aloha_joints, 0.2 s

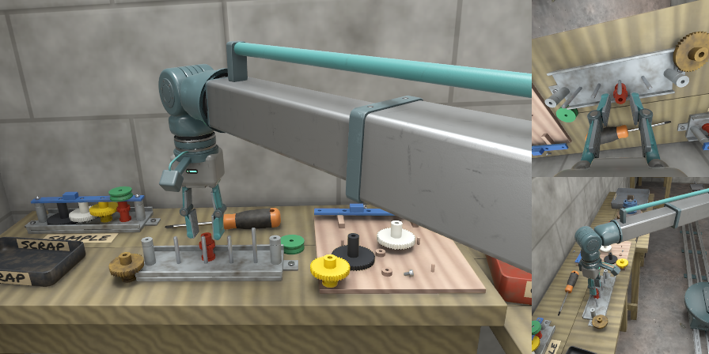R joints -41 93 226 226 0 -92 50, 738 599 58, 1 0 -100, 15 99 0, 32. Torso joints 634. Base. Camera 104 440 381, 93 8 -35, 7 -100 -5
[-0.717, 1.618, 0.226, 0.226, -0.005, -1.613, 0.864, 0.33, 0.634, 0.000, 0.000, 0.000]

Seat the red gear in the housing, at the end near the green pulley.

[-0.717, 1.607, 0.226, 0.226, -0.004, -1.602, 0.863, 0.33, 0.634, 0.000, 0.000, 0.000]
